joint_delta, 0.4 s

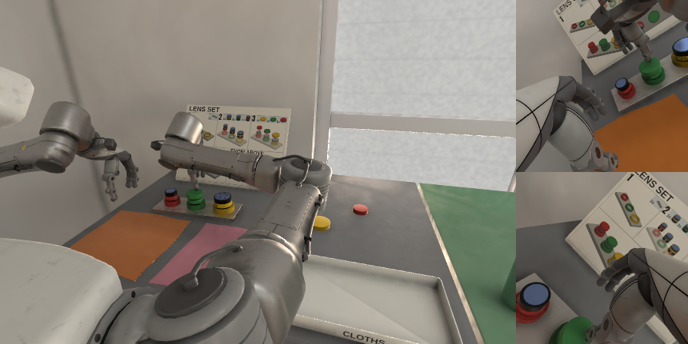R joints 81 32 -66 96 47 -83 73, 738 19 948, 8 1 -100, 99 12 8, 63, tips 12 11 134, 26 90 135, 7 90 135, -11 43 71. L joints 70 60 -48 137 62 -101 83, 567 162 991, 0 0 -100, -100 0 0, 60, tips 12 -13 134, 26 -89 136, 7 -89 135, -11 -43 71. Torso joints 586. Base. Camera -79 -308 1338, 91 14 -40, 15 -99 -2

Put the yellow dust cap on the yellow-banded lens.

R502503502507495497503499t500501500i500500500m500500500r500500500 L500500501501501500501501t499500500i500500500m500500500r500500500 B500500500
